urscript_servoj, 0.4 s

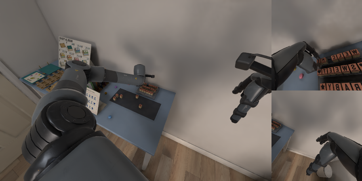R joints 94 67 -55 120 -99 94 -107, 441 -53 382, 0 0 -100, 100 0 0, 96, tips 17 -13 122, 29 106 123, 6 107 125, -18 107 121. L joints 45 72 -71 88 37 -49 86, 649 435 45, 4 0 -100, -84 -54 -3, 2, tips 17 -33 123, 25 -59 124, 6 -45 63, -14 -42 56. Torso joints 666. Camera 112 53 622, 53 45 -72, 65 -76 0
servoj([1.6352, 1.1730, -0.9659, 2.0995, -1.7302, 1.6436, -1.8662]) # right
rq_move(0) # right
set_thumb([0.017, -0.013, 0.122]) # right
set_index([0.029, 0.106, 0.123]) # right
set_middle([0.006, 0.107, 0.125]) # right
set_ring([-0.018, 0.107, 0.121]) # right
servoj([0.7879, 1.2603, -1.2349, 1.5377, 0.6439, -0.8555, 1.4986]) # left
rq_move(249) # left
set_thumb([0.017, -0.033, 0.123]) # left
set_index([0.025, -0.059, 0.124]) # left
set_middle([0.006, -0.045, 0.063]) # left
set_ring([-0.014, -0.042, 0.056]) # left
set_torso([0.666])

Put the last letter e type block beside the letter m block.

servoj([1.6355, 1.1713, -0.9669, 2.0974, -1.7310, 1.6436, -1.8667]) # right
servoj([0.7843, 1.2505, -1.2362, 1.5250, 0.6376, -0.8495, 1.5005]) # left
rq_move(255) # left
set_thumb([0.021, -0.049, 0.118]) # left
set_index([0.024, -0.044, 0.118]) # left
set_ring([-0.013, -0.042, 0.057]) # left
